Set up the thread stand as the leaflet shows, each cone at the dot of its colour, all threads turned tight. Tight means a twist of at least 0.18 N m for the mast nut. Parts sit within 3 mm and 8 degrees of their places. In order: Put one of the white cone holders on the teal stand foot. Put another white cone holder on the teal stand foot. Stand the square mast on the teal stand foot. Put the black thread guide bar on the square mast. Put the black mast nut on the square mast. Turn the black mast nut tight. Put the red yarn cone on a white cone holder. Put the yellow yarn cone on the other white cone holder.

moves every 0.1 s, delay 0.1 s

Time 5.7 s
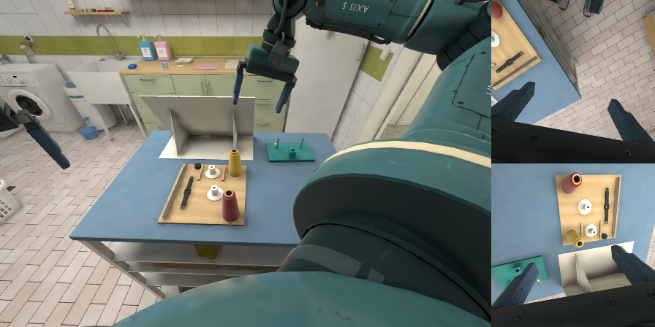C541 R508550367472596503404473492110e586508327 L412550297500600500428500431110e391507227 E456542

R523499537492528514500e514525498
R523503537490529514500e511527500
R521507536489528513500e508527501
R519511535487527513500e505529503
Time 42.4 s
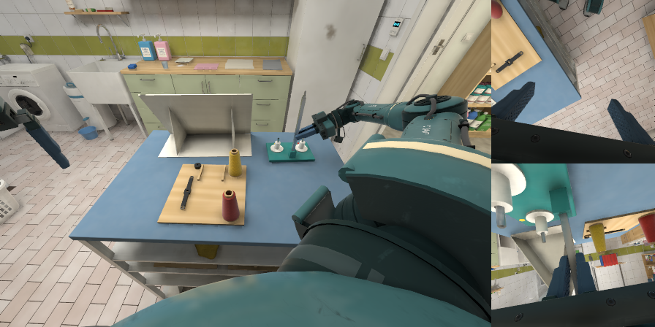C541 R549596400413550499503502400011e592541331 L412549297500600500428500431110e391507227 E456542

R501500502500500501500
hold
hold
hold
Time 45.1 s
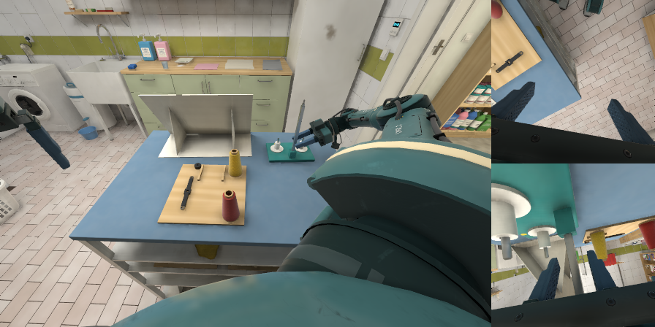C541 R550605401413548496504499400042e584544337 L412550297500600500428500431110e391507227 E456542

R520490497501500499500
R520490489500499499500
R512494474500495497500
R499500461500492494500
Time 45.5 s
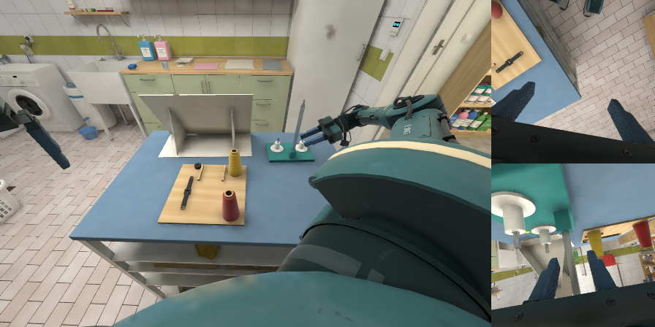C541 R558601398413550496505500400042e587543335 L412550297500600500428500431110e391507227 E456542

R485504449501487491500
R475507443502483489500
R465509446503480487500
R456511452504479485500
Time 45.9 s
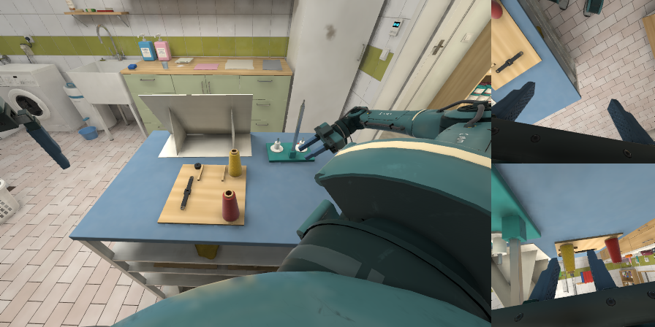C541 R551603377423561481524500403042e601540320 L412550297500600500428500431110e391507227 E456542

R449511462505477485500
R445511470506476485500
R441510478508475485500
R442510485510475485500
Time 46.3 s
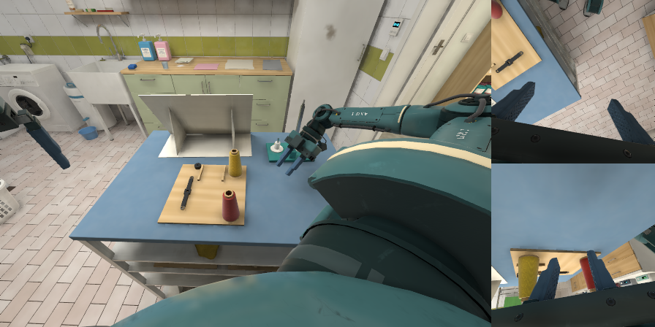C541 R529607362447577465555499416042e600538322 L412550297500600500428500431110e391507227 E456542

R440510490512474486500
R440510493513475488500
R439509494513475489500e444504539
R440508494514476490500
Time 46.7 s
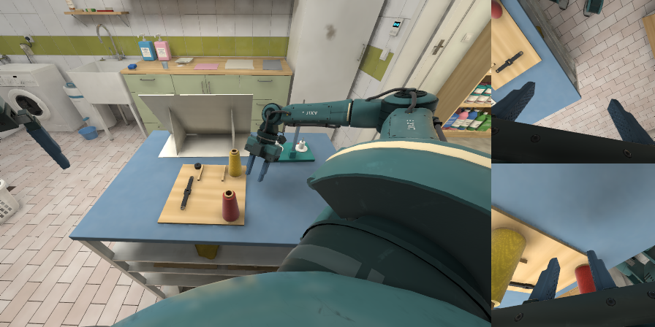C541 R507611358474590464579499439042e583541338 L412550297500600500428500431110e391507227 E456542

R438508495515476492500
R437509496515476494500
R437508497515478496500
R436508496514479497500
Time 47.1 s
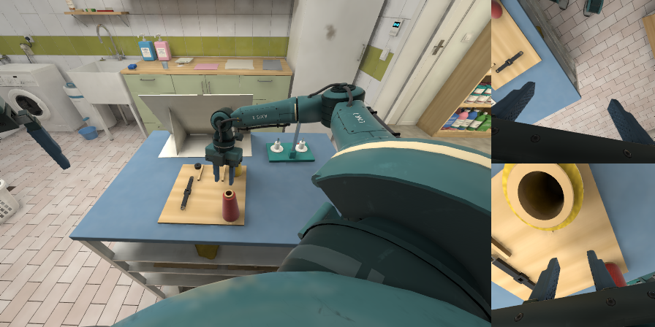C541 R478615356497598481596498473042e555543351 L412550297500600500428500431110e391507227 E456542

R440507496512482498500e434498502
R446506496510486499500e442499497
R459504498508490500500
R472503498505493501500
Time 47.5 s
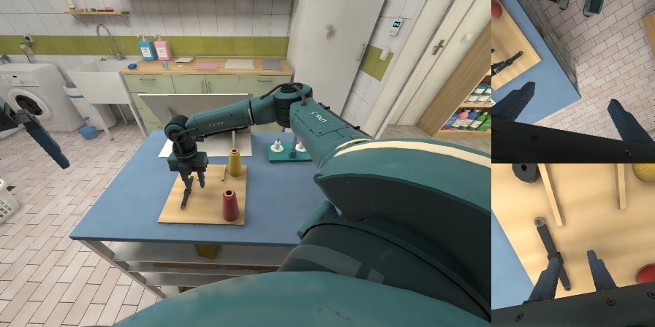C541 R454618354503600497600497497042e528543352 L412550297500600500428500431110e391507227 E456542

R485502499
R494501500
R499501500500500500500
hold
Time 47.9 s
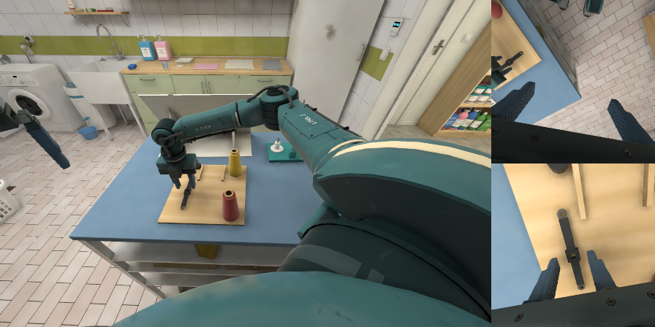C541 R448618354502600500600498501042e520543351 L412550297500600500428500431110e391507227 E456542

hold
R500505499500500501500
R500511498
R500515498500500501500
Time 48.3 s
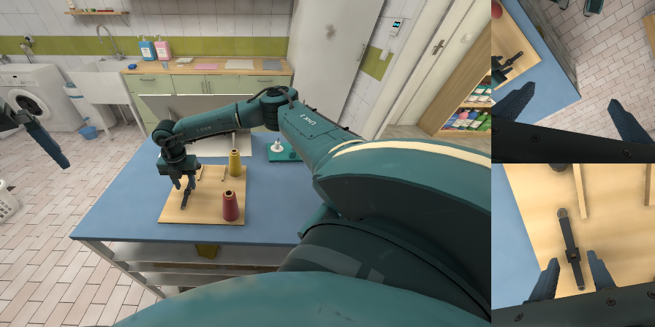C541 R448620353502600500600498501042e520544351 L412550297500600500428500431110e391507227 E456542

R500514499
R500510499
hold
hold
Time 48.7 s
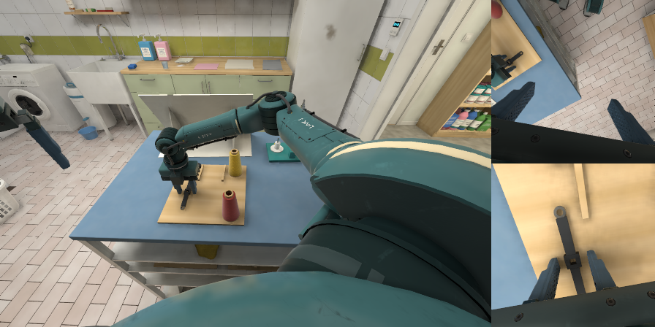C541 R448625353501600500600499502042e520546350 L412550297500600500428500431110e391507227 E456542

hold
R500500501500500500460
R500500501500500500460
R500500500500500500463
hold
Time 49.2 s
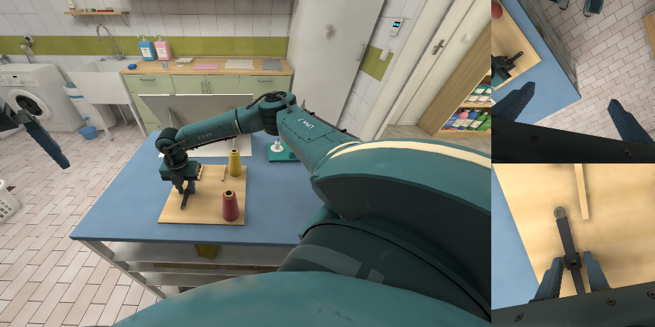C541 R448625353501600500600499502028e520547350 L412550297500600500428500431110e391507227 E456542

hold
hold
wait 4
R500497500
R501489500
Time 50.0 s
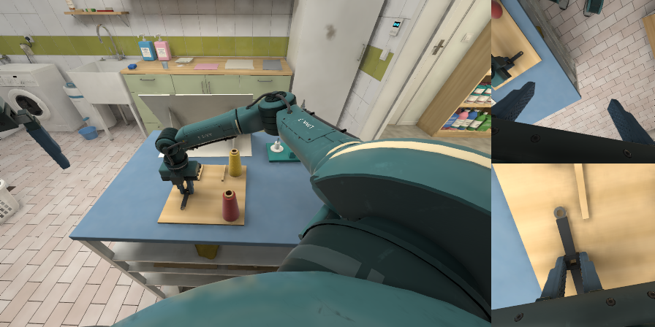C541 R448625353501600500600499502021e520547350 L412550297500600500428500431110e391507227 E456542

R505480502500499500500
R514472507499496500500
R526467513499492499500
R538465518498486499500
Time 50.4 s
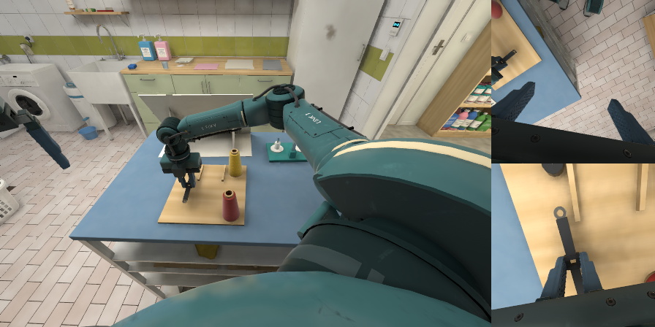C541 R452616355501600500600499505021e523543352 L412550297500600500428500431110e391507227 E456542

R546464522498482498500
R549465523498480497500
R550464524498478496500
R551464524498475496500e537485496
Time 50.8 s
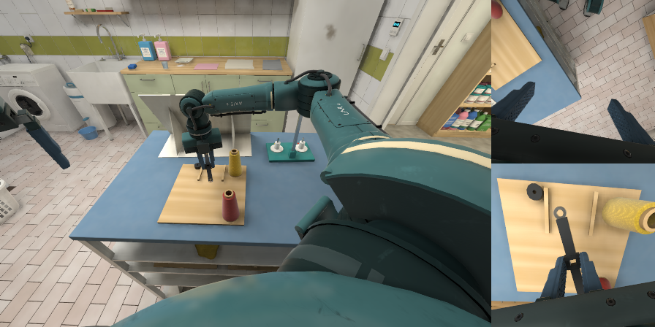C541 R468603363504600498596497527021e540537353 L412550297500600500428500431110e391507227 E456542

R552464525499474496500e535485494
R551465525499474495500
R551464525500473495500
R550464525500473495500
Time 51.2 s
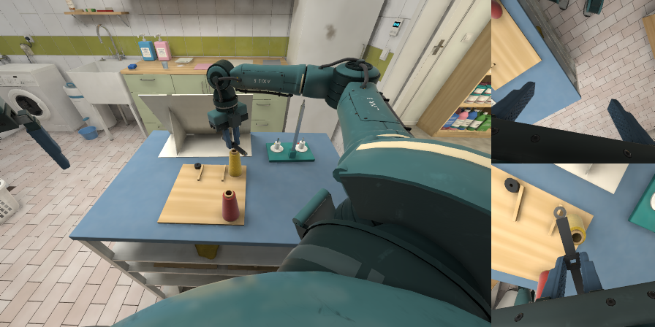C541 R492586375511599499577492563021e556531350 L412550297500600500428500431110e391507227 E456542

R551464526501473495500
R550465526501473495500
R550466526501474496500
R551467527502475496500
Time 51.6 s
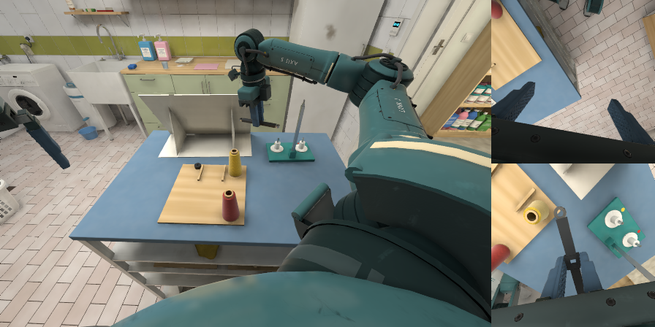C541 R513570385517598505546487588021e568529346 L412550297500600500428500431110e391507227 E456542

R552470528502476496500
R553474528502477496500
R553478528502479497500
R549484527503482497500
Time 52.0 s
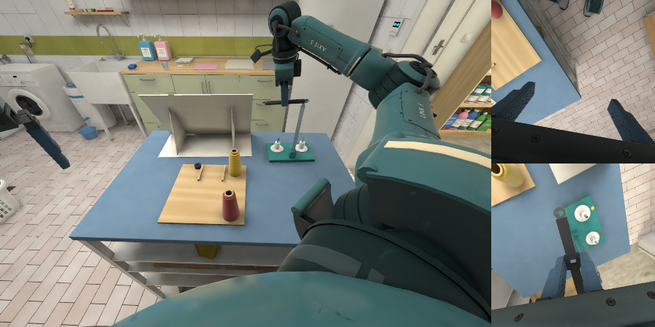C541 R535558397518597513514484598021e577530342 L412550297500600500428500431110e391507227 E456542

R543490523503486498500
R530497516502491498500
R519500511501495499500
R508500506
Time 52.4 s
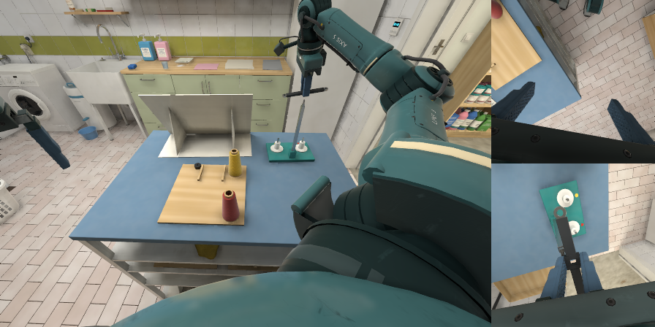C541 R551555405518597518496482598021e582531339 L412550297500600500428500431110e391507227 E456542

R502500502
hold
hold
R498503494
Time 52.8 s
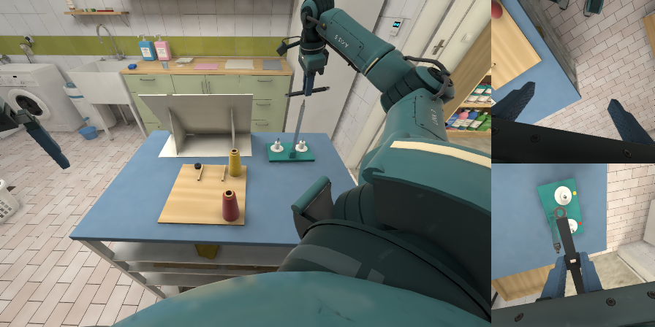C541 R552555406518597519495482598021e582531339 L412550297500600500428500431110e391507227 E456542

R495505489
R495507488500501499500
R495508490
R497509494500501500500
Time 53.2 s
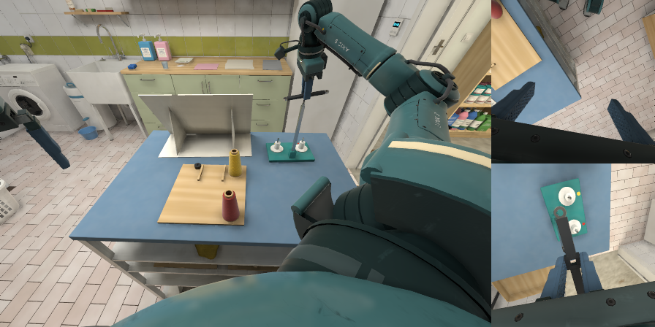C541 R551557402519596519496481598021e584533337 L412550297500600500428500431110e391507227 E456542

R499509498
R499508499
R498508499
R499507499
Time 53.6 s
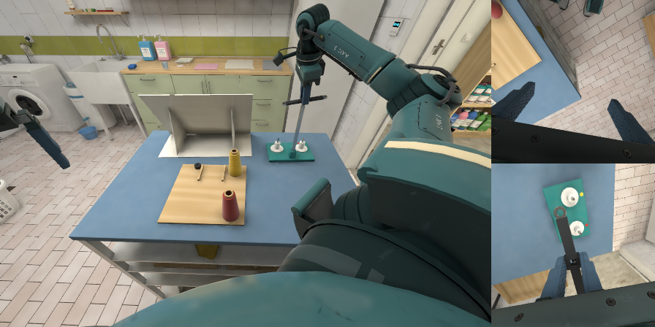C541 R550561401519596519497481598021e585534336 L412550297500600500428500431110e391507227 E456542

R500506500
R500505500
R500504501498500501500
R501502501494500505500
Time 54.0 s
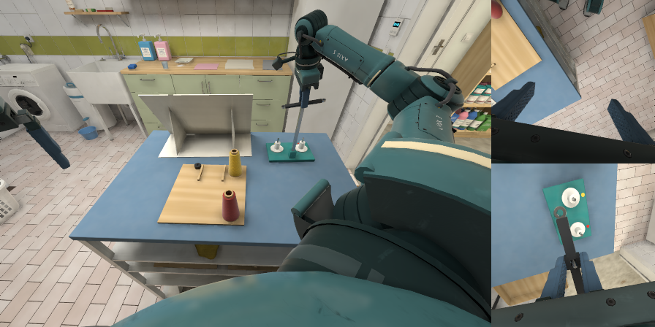C541 R550563401519596519497481598021e586534336 L412550297500600500428500431110e391507227 E456542

R501501501491500509500
R501501501490500511500
R500501501490500510500
R500501500493500507500
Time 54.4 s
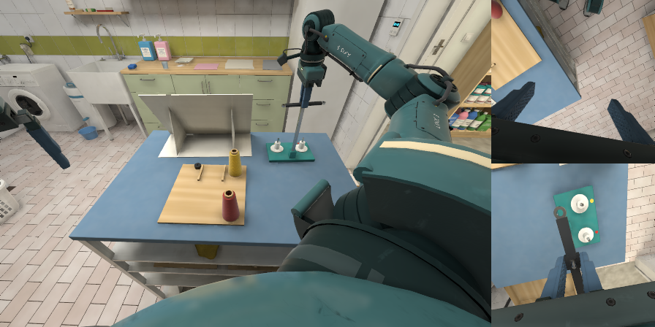C541 R550564401508599508498492600021e584534337 L412550297500600500428500431110e391507227 E456542

R500501500496500504500
hold
hold
hold
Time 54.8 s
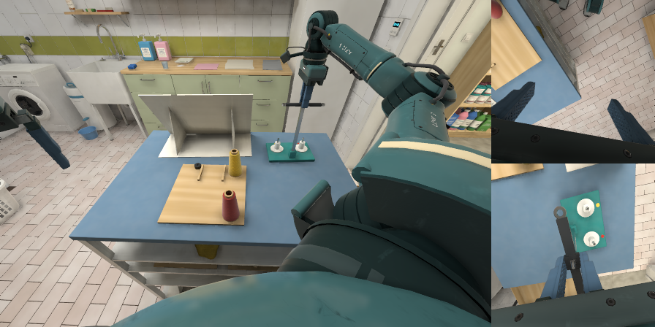C541 R550564401501600501499499600021e583533338 L412550297500600500428500431110e391507227 E456542

R500501500500500500523
hold
hold
hold
hold
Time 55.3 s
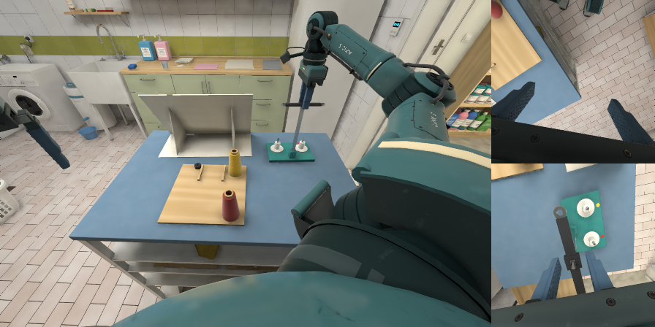C541 R550564401501600501499499600043e583533338 L412550297500600500428500431110e391507227 E456542

hold
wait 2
R500495500
R499487500e496493502
R492479499e493489504
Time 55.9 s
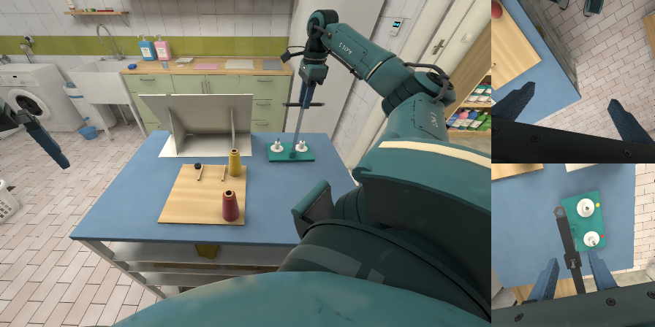C541 R550563401501600501499499600044e583533338 L412550297500600500428500431110e391507227 E456542

R482472497
R471476495500501500500
R460487494500502500500
R452502492499502500500
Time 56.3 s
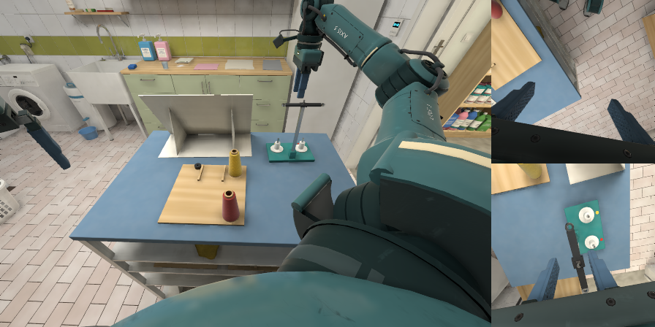C541 R543554401501600501499499600044e579529340 L412550297500600500428500431110e391507227 E456542

R446515491499503500500
R446525492500503500500
R447531492500503500500
R449535492500503500500
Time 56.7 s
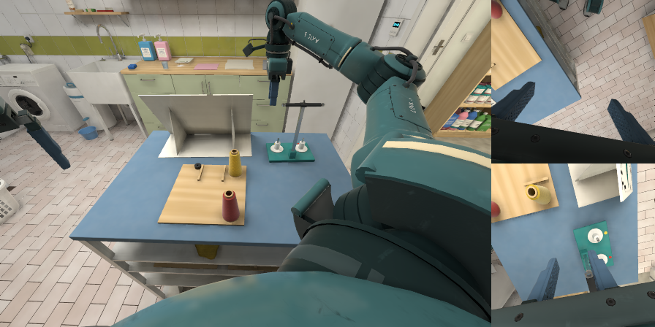C541 R519561397501600501503499600044e571527345 L412550297500600500428500431110e391507227 E456542

R451537492500504501500e478503509
R452538493500504501500e475502509
R452538493500504501500
R452538493500503500500
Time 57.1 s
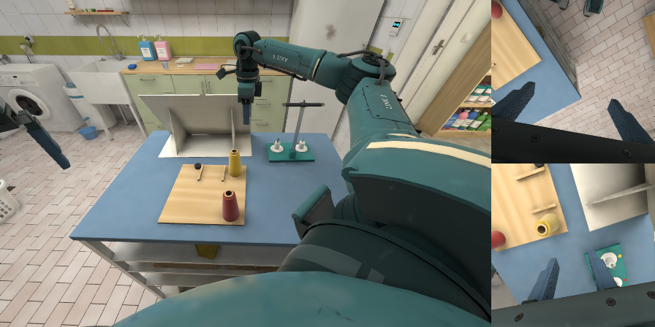C541 R498577393501600500509500600044e561529349 L412550297500600500428500431110e391507227 E456542

R452539493500504500500
R451539494500504500500
R452539494500503501500
R452538493501503501500
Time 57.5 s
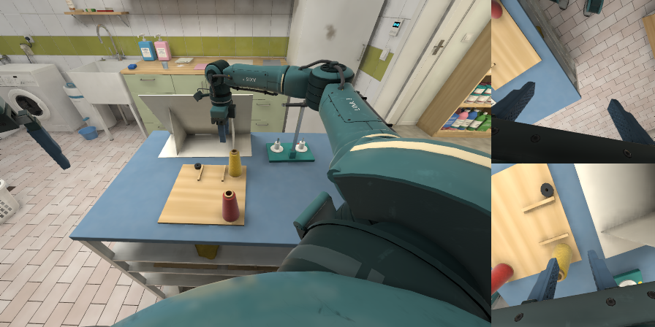C541 R478593390502600500514500599044e545533352 L412550297500600500428500431110e391507227 E456542

R452539493501503501500
R454536494500503500500
R460532495500502500500
R468525496
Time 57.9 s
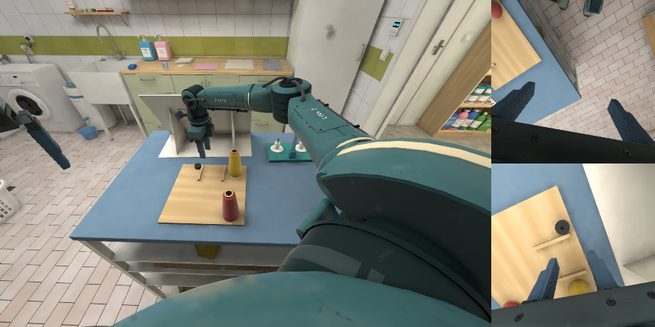C541 R459609387501600499518500598044e526540352 L412550297500600500428500431110e391507227 E456542

R478518497501501501500
R487509499
hold
hold
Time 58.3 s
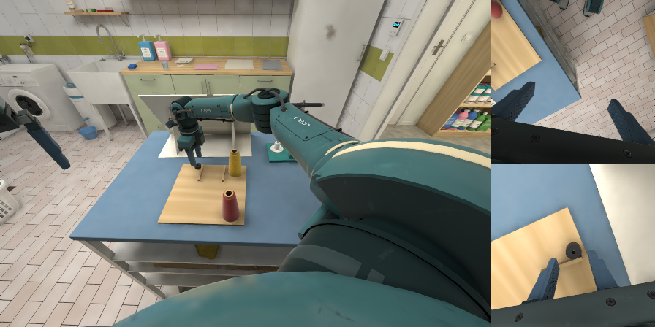C541 R451616386501600500519500598044e515544349 L412550297500600500428500431110e391507227 E456542

hold
hold
R500500500
R500503500
R501508501500500499500
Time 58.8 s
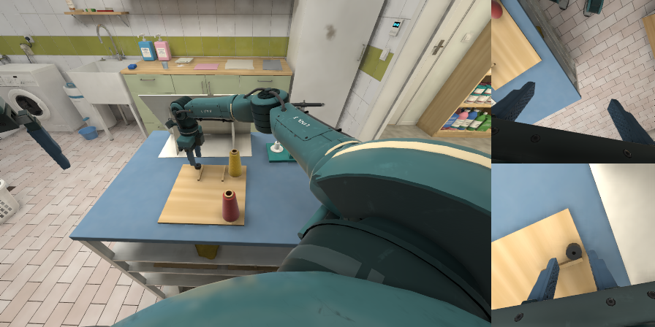C541 R451616386500600500519500598044e515545349 L412550297500600500428500431110e391507227 E456542

R501514501
R501518501
R501518500
R500514500
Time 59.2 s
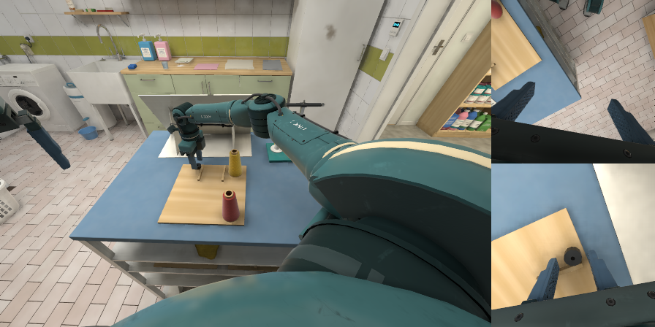C541 R451622386501600500519500598044e513547349 L412550297500600500428500431110e391507227 E456542

R500508500
R500503500
hold
hold
R500500500500500500460
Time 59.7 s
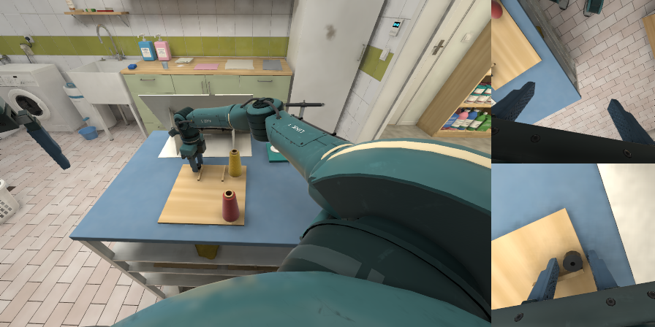C541 R451625386501600500519500598044e512549348 L412550297500600500428500431110e391507227 E456542

R500500500500500500460
R500500500500500500460
R500500500500500500467
hold
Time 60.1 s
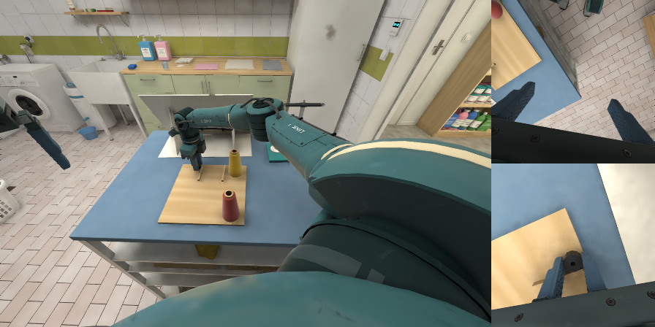C541 R451625386501600500519500598027e513549348 L412550297500600500428500431110e391507227 E456542

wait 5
R500496500
R501488500
R507477501500498500500
R516469503500495500500
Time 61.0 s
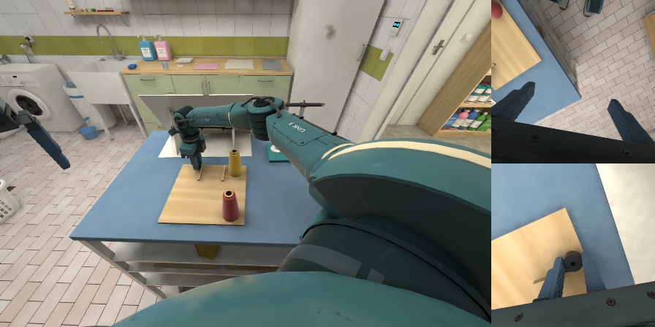C541 R451623386501600500519499598026e513548348 L412550297500600500428500431110e391507227 E456542

R527463506500491500500
R538461508499486500500
R545460508499481500500
R548461508499478500500e546479503
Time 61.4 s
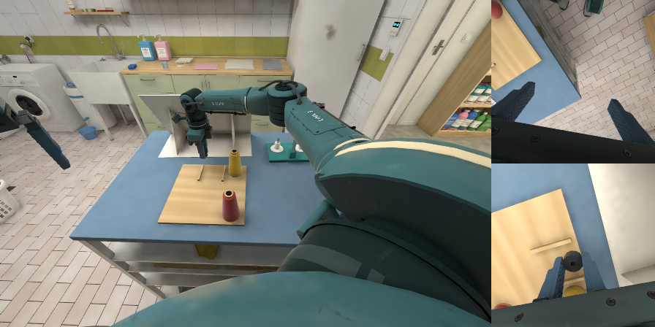C541 R461608388501600501506499600026e526540352 L412550297500600500428500431110e391507227 E456542

R548460509500476500500
R547460509500475500500
R547460509499474499500
R547460510499474499500
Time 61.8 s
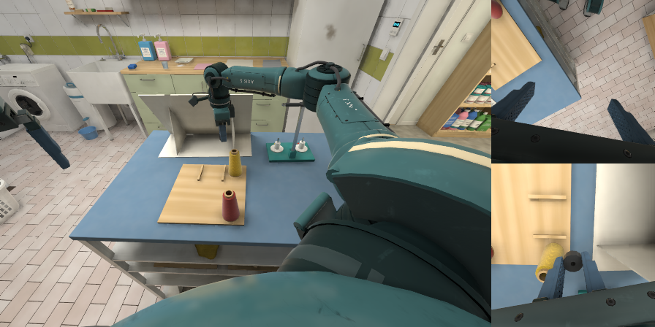C541 R481591392500600501473499596026e546532352 L412550297500600500428500431110e391507227 E456542

R547460510500473500500
R547460509500472500500
R547460509500472500500
R547462510500473499500
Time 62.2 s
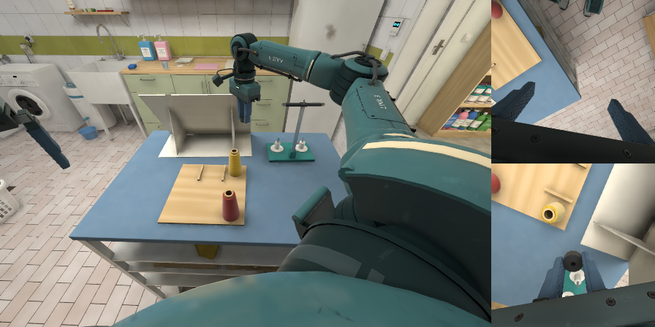C541 R498576396500600501442500582026e559529349 L412550297500600500428500431110e391507227 E456542

R549463511500474499500
R551465510500475499500
R554470511500476500500
R556477512500477500500
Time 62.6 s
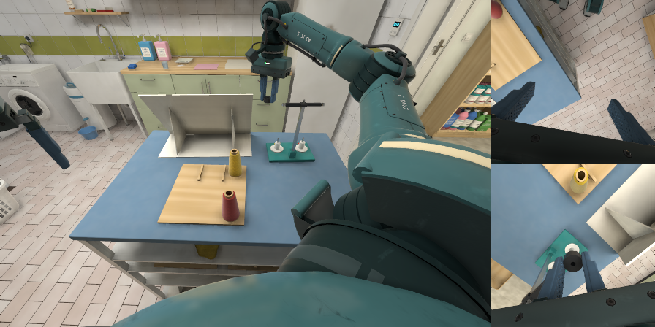C541 R521558401501600500414500551026e568526346 L412550297500600500428500431110e391507227 E456542

R555488512500480500500
R549499511500484499500
R538506508501488499500
R526509506501492499500
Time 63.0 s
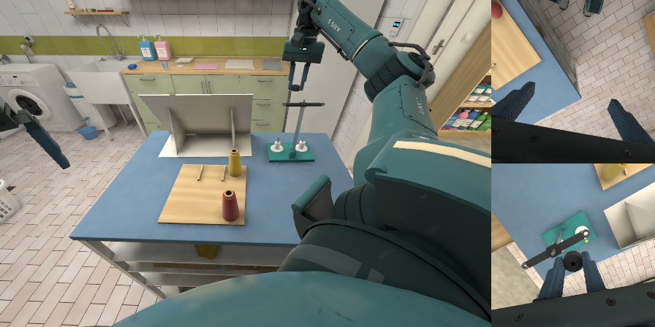C541 R541552405500600500403500526026e574527343 L412550297500600500428500431110e391507227 E456542

R514508503
R505504502500498500500
hold
R500500500500500500500
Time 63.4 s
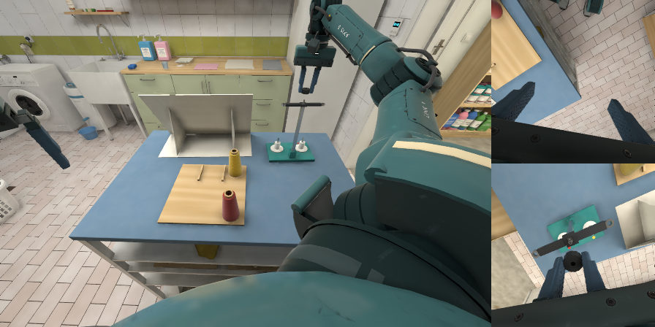C541 R551555407501600500401501517026e577528342 L412550297500600500428500431110e391507227 E456542

hold
hold
R499503494
R497505488500500499500
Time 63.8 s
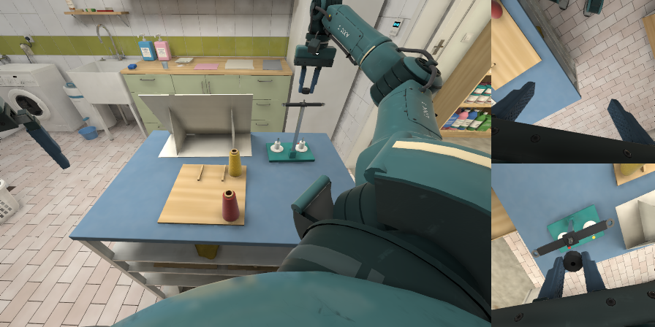C541 R551555407501600500401501516026e577528342 L412550297500600500428500431110e391507227 E456542

R497507486
R498507488
R499507494
R499506498
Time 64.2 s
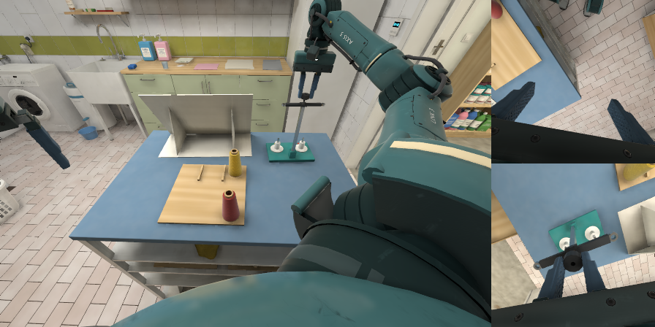C541 R550558402502600501401502516026e581531339 L412550297500600500428500431110e391507227 E456542

R499505500
R500505500
R500505500
R500505500
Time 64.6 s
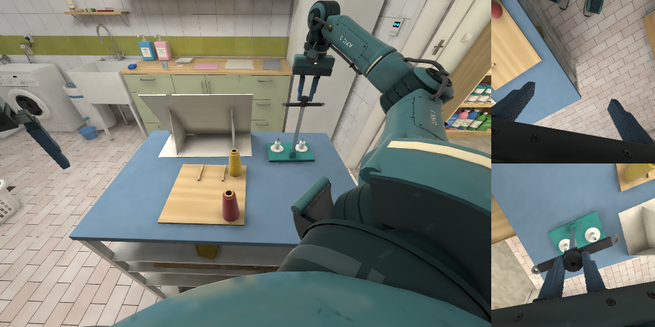C541 R550560401502600500401502516026e582532339 L412550297500600500428500431110e391507227 E456542

hold
hold
R500501501500525500500
R500501501500550500500
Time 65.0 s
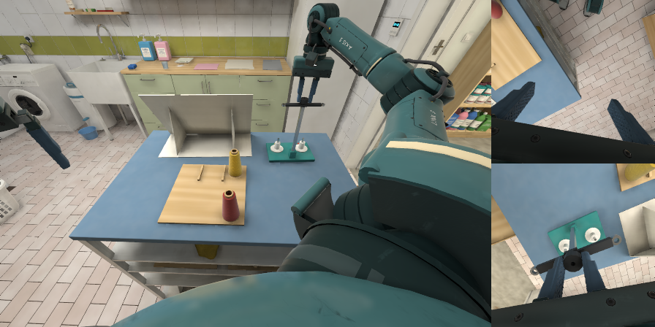C541 R550561401502600500402502519026e582532339 L412550297500600500428500431110e391507227 E456542

R500501500500561500500e501498498
R500501500500561500500
R501501500501561500500
R500501500500562500500
